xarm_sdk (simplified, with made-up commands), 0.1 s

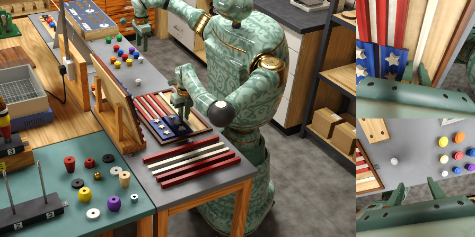R 366 -371 159, 0 0 -100, 0 -100 0, 60. L 368 61 22, 0 0 -100, -100 0 0, 15. Base. Camera 1143 1407 1101, -40 -72 -57, -88 47 3
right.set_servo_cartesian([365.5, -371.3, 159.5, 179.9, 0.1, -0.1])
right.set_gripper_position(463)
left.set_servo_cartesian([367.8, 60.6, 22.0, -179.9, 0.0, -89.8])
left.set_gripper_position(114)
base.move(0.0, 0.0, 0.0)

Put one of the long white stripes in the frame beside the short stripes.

right.set_servo_cartesian([365.6, -371.5, 159.2, 179.9, 0.1, -0.1])
left.set_servo_cartesian([368.2, 60.4, 20.5, -179.9, 0.1, -89.9])
left.set_gripper_position(230)
base.move(-0.1, -0.3, 0.0)
